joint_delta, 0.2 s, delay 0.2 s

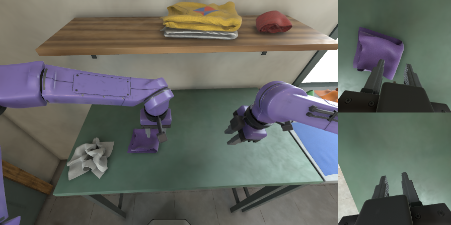R joints 141 70 51 133 -50 -87 -10, 405 -212 88, 17 17 -97, 98 2 18, 30. L joints 125 22 62 109 86 86 -126, 443 49 57, 10 7 -99, 7 -100 -7, 43. Torso joints 604. Base. Head 0 48. Camera 129 0 518, 67 0 -74, 0 -100 0

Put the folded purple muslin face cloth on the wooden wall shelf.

L500500496515481482511493 B500500500
